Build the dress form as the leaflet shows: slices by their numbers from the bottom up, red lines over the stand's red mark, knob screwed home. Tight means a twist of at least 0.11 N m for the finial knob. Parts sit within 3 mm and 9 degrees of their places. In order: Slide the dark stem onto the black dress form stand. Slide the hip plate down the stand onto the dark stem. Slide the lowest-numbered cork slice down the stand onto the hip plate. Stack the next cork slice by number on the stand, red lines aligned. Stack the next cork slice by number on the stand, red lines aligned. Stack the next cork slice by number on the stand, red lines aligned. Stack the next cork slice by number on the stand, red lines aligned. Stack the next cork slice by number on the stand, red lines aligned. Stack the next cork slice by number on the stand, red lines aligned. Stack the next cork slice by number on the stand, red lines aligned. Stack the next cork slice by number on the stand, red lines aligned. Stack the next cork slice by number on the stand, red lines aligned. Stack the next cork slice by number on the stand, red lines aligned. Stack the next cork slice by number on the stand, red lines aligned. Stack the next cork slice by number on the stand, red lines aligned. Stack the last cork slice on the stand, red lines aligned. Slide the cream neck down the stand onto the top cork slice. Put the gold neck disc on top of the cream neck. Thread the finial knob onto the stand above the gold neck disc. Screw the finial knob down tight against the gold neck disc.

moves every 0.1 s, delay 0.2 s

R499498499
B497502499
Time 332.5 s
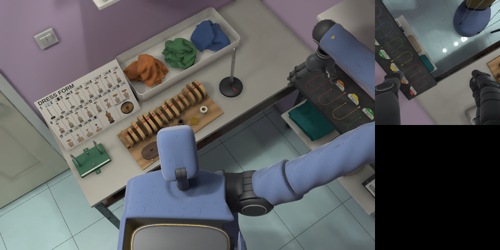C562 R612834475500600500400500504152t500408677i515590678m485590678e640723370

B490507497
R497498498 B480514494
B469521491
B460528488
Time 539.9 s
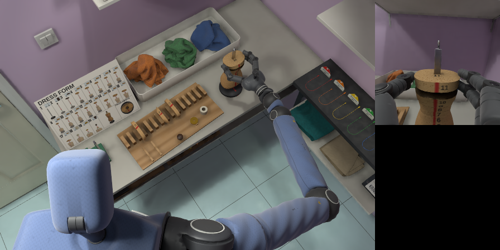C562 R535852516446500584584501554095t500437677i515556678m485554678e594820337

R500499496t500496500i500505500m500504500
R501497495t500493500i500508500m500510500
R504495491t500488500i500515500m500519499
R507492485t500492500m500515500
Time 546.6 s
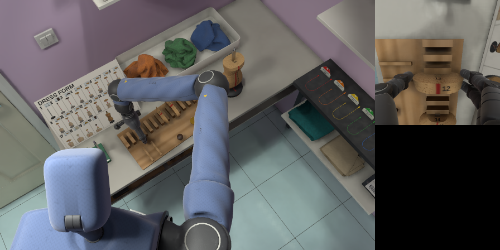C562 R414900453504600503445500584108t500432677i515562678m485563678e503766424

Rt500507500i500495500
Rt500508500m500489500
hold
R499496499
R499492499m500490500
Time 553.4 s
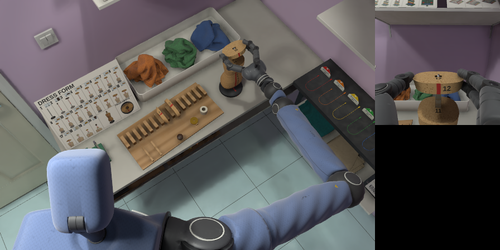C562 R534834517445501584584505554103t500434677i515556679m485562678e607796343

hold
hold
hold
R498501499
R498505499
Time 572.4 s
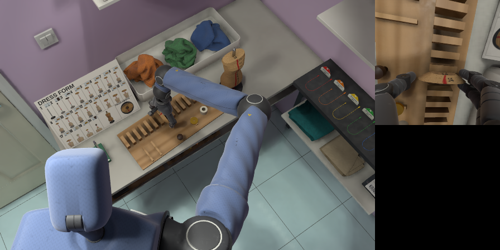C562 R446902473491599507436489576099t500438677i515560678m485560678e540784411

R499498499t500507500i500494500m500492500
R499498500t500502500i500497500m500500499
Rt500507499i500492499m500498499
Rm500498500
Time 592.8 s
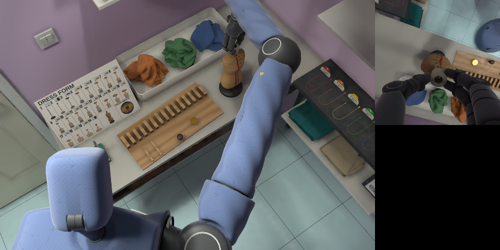C562 R532829520499600499433499426026t500475676i515524677m485524677e550714414

R498504498
R499504498
R499504498
R499504498
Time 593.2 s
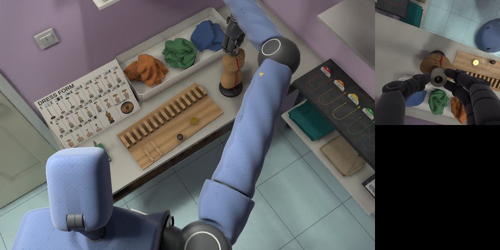C562 R532832520499600499433499426026t500475676i515524677m485524677e550715415

R498503499
R498503499
R498503499
R499503498
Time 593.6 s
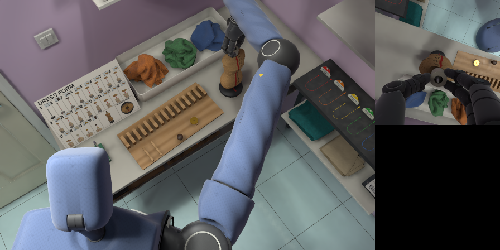C562 R532834520499600499433499426026t500475676i515524677m485524677e550716415

R499502498
hold
hold
hold
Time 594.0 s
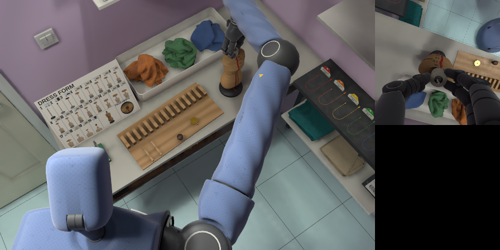C562 R532835520499600499433499426026t500475676i515524677m485524677e550718415

R498497499t500504499i500497499m500496499
R498496499t500501500i500499500m500499500
R498495498t500499500i500501500m500501500
R499495498t500498500i500503500m500503500
R499495498t500497500i500504500m500504500
R499494499t500493500i500508500m500508500
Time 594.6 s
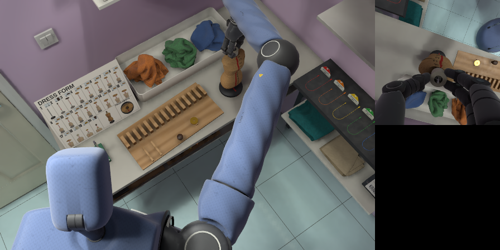C562 R532834520499600499433499426029t500473676i515525677m485525678e550717415

R498488499t500489500i500511500m500511500
R495481499500499500500
R487474498500497500500t500494500m500506500
R477471496500495499500
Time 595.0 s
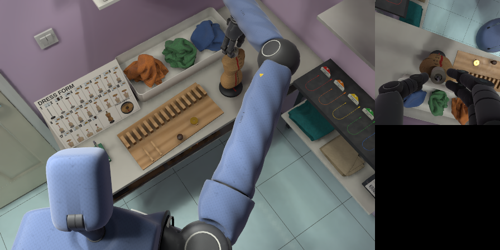C562 R532831520499600499433499426047t500464676i515534677m485534678e550714414

R464477493500494499500
R455488488500493499500e489489502
R452507478500494500500
R455522471500496500500
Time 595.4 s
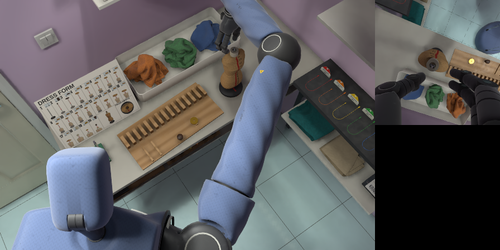C562 R521822518500600500439500421054t500461676i515537677m485538678e548707414

R462536465
R466542463500499500500
R467546462500499501500
R469548461e507527501
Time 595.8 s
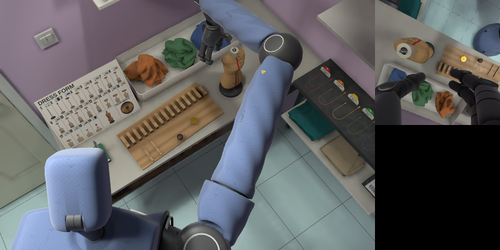C562 R506830508501600500443501418055t500461676i515538677m485538678e551710413

R473549463500499501500
R476551465
R480554465
R482555467500499500500e501537502
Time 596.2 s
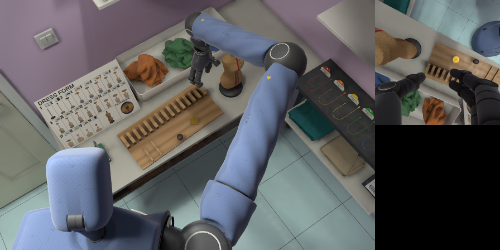C562 R494850492500600500444501417055t500461676i515538677m485538678e555719413

R484555468e498534503
R484553469
R487546475
R490536481
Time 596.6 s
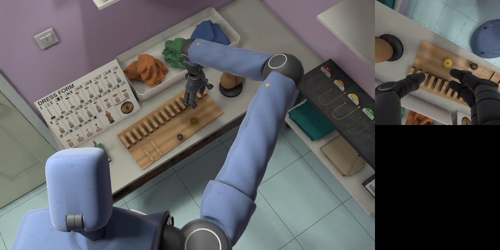C562 R487873478501600500445500417055t500461676i515538677m485538678e555733413

R494523489
R497513495
hold
hold
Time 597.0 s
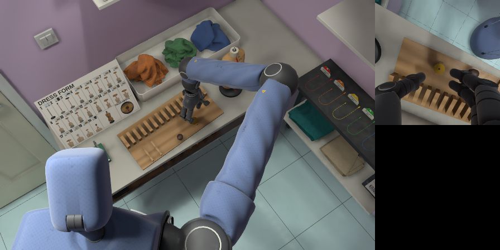C562 R484890470501600500445500417055t500461676i515538677m485538678e554744414

R499498499
hold
hold
hold
hold
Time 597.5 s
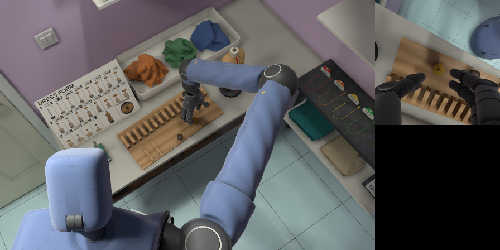C562 R484891470500600500445500417055t500461676i515538677m485538678e554745413

hold
R499498500
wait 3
R499502499t500504500i500496500m500496500
R498507499
R498515499t500500501i500501500m500500501
R498520500t500505500i500497500m500496500e493514502
R499522499t500502500i500498501m500498500e491515503
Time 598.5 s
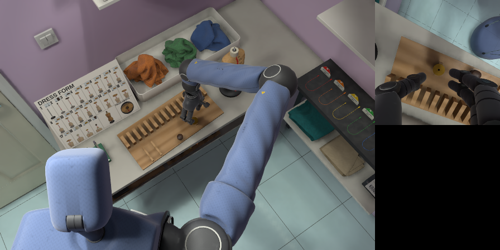C562 R484893470500600500445500417049t500463676i515535677m485536678e554746414

R498520499t500506499i500496500m500495499
R499516499t500499500i500499500m500499500
R499513499t500499500
R499508499
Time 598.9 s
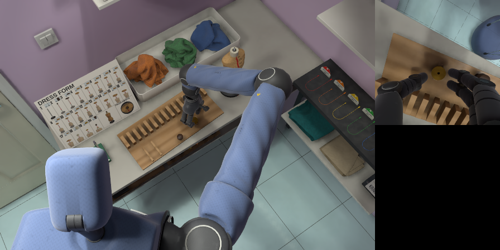C562 R483901470500600500445500417044t500466676i515533678m485533678e551751414

R499504499m500501500
hold
hold
hold
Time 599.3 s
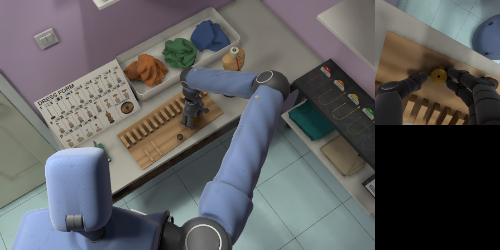C562 R483906470500600500445500417044t500466676i515533678m485533678e550755414

hold
R499500500
R499501500
R499501499
R499501499
R499501499
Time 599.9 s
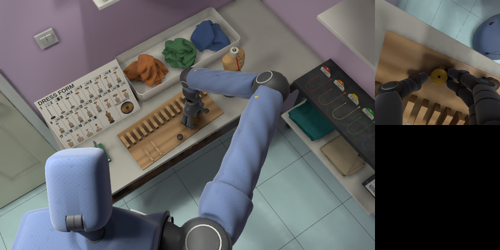C562 R483907471500600500445500417045t500466676i515533678m485533678e550755414

R499498499
Ri500501501
hold
R499499499
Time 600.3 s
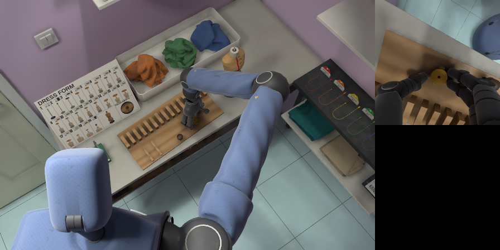C562 R483907470500600500445500417045t500466676i515533678m485533678e550755414

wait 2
Rt500502500i500497499m500498500
Rt500510500i500489499m500490500
Rt500511500i500488500m500489500
Rt500500501i500499500m500499500
Rt500501499i500499499m500500499
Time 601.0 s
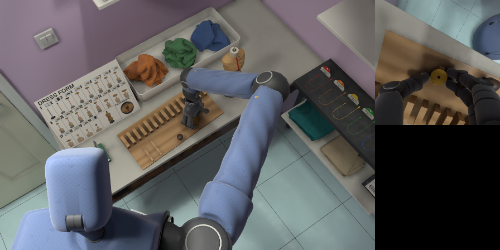C562 R483907470500600500445500417034t500471676i515528678m485528678e550755414

Rt500505498i500496498m500499499
Rm500497499
Rt500506499i500495499m500496500
Ri500494499
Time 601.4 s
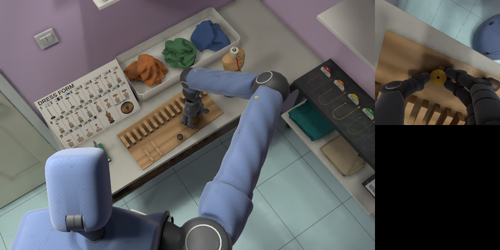C562 R483907470500600500445500417031t500473676i515527678m485526677e550755414

Ri500493499
Rt500506498m500497499
Rm500496499
R499496499i500493498
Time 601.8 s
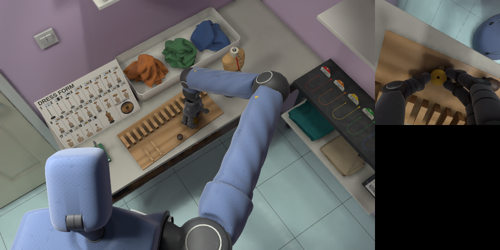C562 R483907470500600500445500417029t500473676i515526678m485524678e550755414

R499493499
R499483500500499500500t500504499i500494499m500498500
R500472502
R503458507
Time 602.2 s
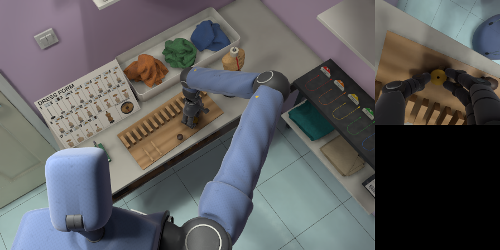C562 R483904470500600500445500416029t500473676i515526678m485524678e551753414

R507448512499499500500m500498499e506467500
R511440521t500505499i500494498
R513438526499498500500t500506498m500497499
R515437529500497500500t500507498i500493498
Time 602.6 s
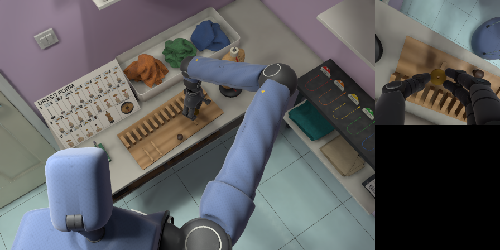C562 R486884476500600500446500416030t500473677i515526678m485524678e555740414

R517436530500497500500e498462500
R518437531499498500500m500497499
R520438533499498499500
R521442534500498499500
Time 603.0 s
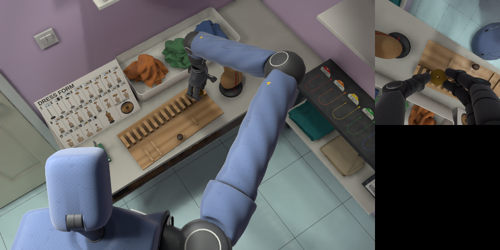C562 R492862487499600500449500414029t500473676i515526678m485524677e556728413

R524443536500498499500
R528447537500498500500e484477504
R531450538e479478506
R535460538500499499500
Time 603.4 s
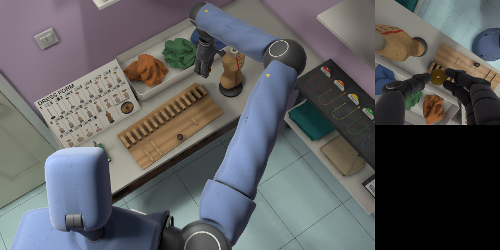C562 R503836504499600500452499412029t500473676i515526678m485524677e552712413

R539469538500499499500
R537485532500498499500
R532496525
R520503514501499499500
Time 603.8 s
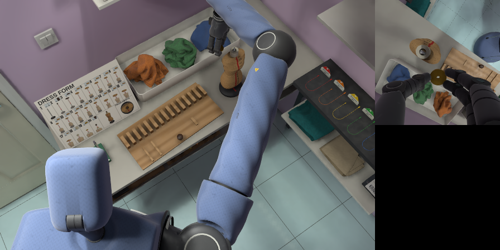C562 R517824519499600499453499412029t500473676i515526678m485524677e545707415

R509505506
R503504500
hold
R499498498501500499500
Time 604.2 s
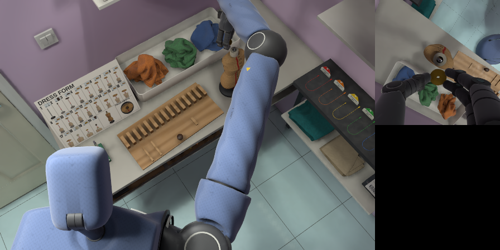C562 R525825525499600499455499411029t500473676i515526678m485524677e540711418

R498499498
hold
hold
R502498497
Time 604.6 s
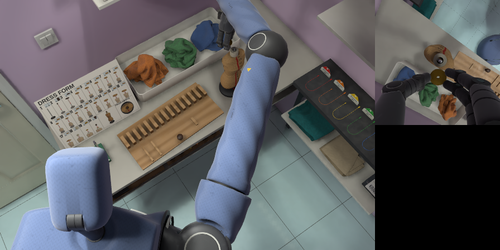C562 R525826525500600500455500411029t500473676i515526678m485524677e541711417

R505498494
R510498491
R512499489500500499500
R512500489
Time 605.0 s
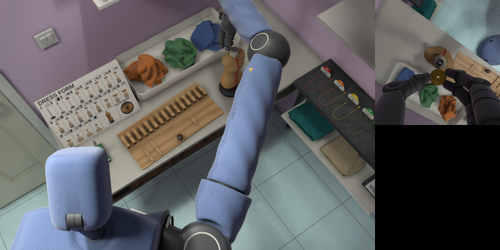C562 R526826524500600500455500411029t500473676i515526678m485524677e542711417

R509501491
R504502494
R501502497
hold
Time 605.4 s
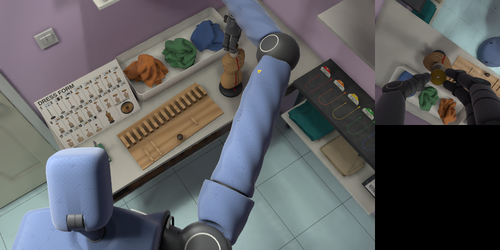C562 R532826520501600500455501411029t500473676i515526678m485524677e548710414

hold
R499498498
hold
hold
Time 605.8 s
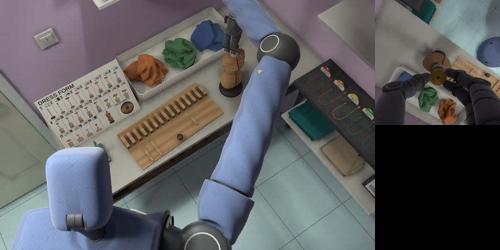C562 R532827520501600500455500411029t500473676i515526678m485524677e549710414

hold
hold
hold
R498498498
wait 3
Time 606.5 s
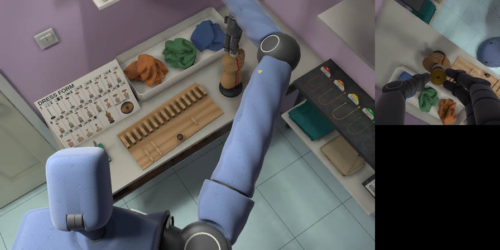C562 R532827520501600500455500411029t500473676i515526678m485524677e549710414

R498499498
R498501498
R499502498
R499503499
R499503499
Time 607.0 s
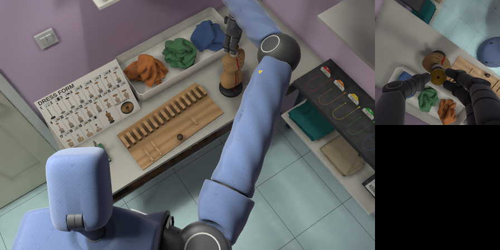C562 R532828520501600500455500411029t500473676i515526678m485524677e549710414

R498504498
R498504498
R499504498
R499503498
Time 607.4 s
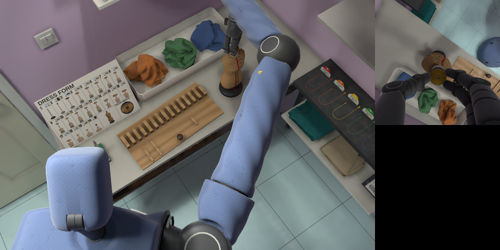C562 R532830520501600500455500411029t500473676i515526678m485524677e549712414

R498502498
R498501499t500504499i500495498m500498499
R498500499i500494498
hold
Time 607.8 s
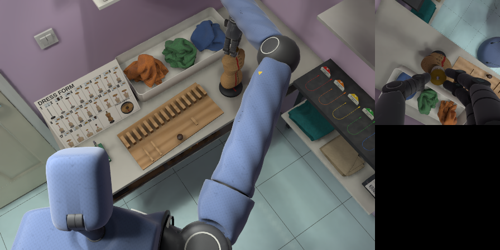C562 R532832520501600500455500411029t500473677i515526678m485524677e549713415

Ri500495499
Rm500499500
Rt500502499i500497499
R499497498t500499500i500499500m500499500
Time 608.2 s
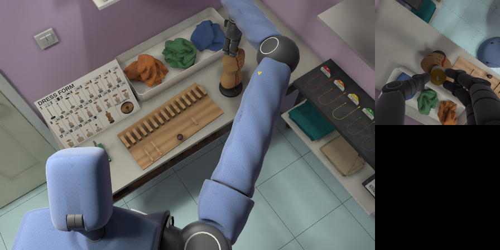C562 R532832520501600500455500411030t500473677i515526678m485524677e549713415

R499496498t500498500i500501500m500501500
R499495499t500498500i500503500m500503500
R498495499t500497500i500504500m500505500
R498495498t500492500i500509500m500510500
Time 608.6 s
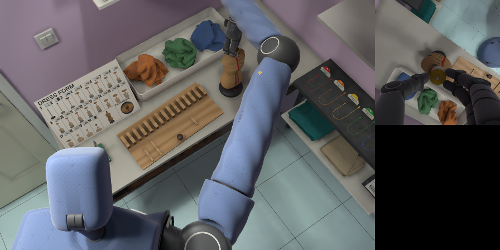C562 R532831520501600500455500411033t500471677i515527678m485525677e549713414

R498491498t500491500i500509500m500510501
R498485498500499500500m500508501
R492479495500495500500
R484476489500489500500
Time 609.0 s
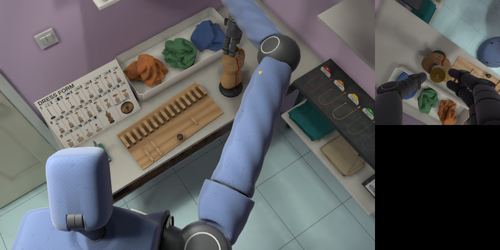C562 R532828520501600500455501411051t500462677i515536678m485535678e549711414

R473480480500482500500
R464490472500475500500m500501500e504480493
R458506464499469500500
R456518460499466500500
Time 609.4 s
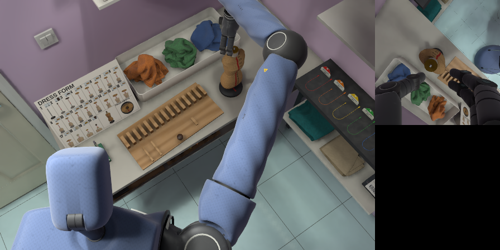C562 R524821514501600501473501404054t500461677i515537678m485537678e552704411

R456527457499465500500e510508497
R456530456499465500500e510515499
R458532457499466501500
R459533459499469501500
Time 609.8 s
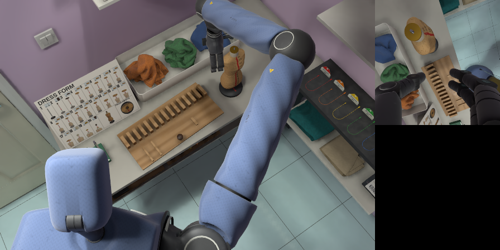C562 R507830497501600501521501402054t500461677i515537678m485537678e555699408

R460537459499473501500
R461539459499476500500
R463540460499477500500
R465542460500476501500e489519510
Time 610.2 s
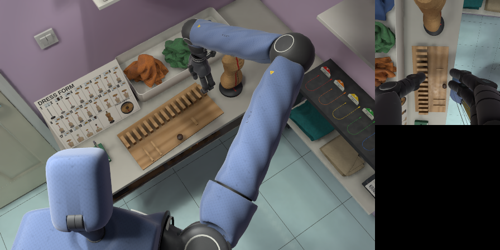C562 R491845480501600501560500420054t500461677i515537678m485537678e556704409

R467544460500473501500e488525511
R469545461500471501500e495538509
R470546462499470500500e492540510
R473547464499470500500e489541510
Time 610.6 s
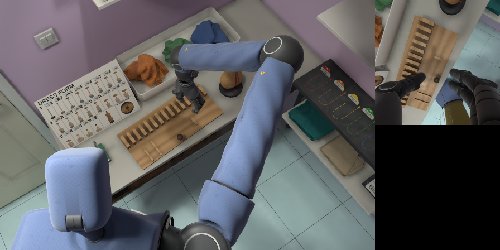C562 R477863464500600501585500448054t500461677i515537678m485537678e551711413

R475543469500473500500e492544507
R481538475500479501500e503549501
R488527483500487501500e506542498
R495515492500494500500
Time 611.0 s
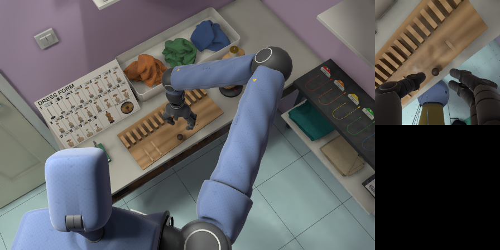C562 R467882450500600500599500486054t500461677i515537678m485537678e547728417

R497508497
R498502499
hold
hold
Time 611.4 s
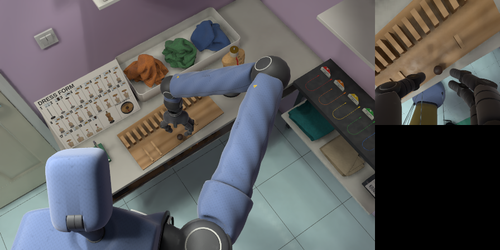C562 R465889446500600500600500494054t500461677i515537678m485537678e548739417

hold
hold
R500499500
R500499500
hold
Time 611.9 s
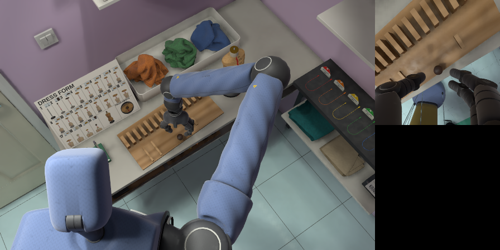C562 R466889446500600500600500494054t500461677i515537678m485537678e548739417

hold
R499502499t500506500i500495500m500495500
R499507498
R499515498t500506500i500495500m500495500
R498520498t500503499
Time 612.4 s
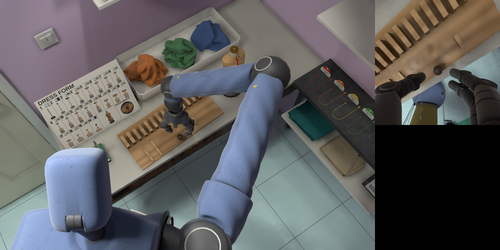C562 R466889447500600500600500494052t500462677i515536678m485536678e548739417

R498523498t500508498i500494499m500494499
R499521499t500501500i500499500m500499500
R499518498
R499513499
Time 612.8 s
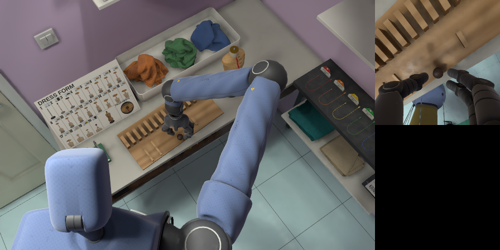C562 R466898446500600499600500494036t500471676i515530678m485530678e546747417

R499508499e501513498
R499504499e506511496
Re504509497
hold
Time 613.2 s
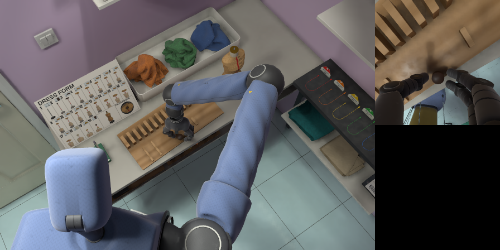C562 R466904446500600499600500494039t500469677i515531678m485531678e546751417

hold
hold
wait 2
Rt500509500i500492500m500492500
Rt500512500i500488500m500488500
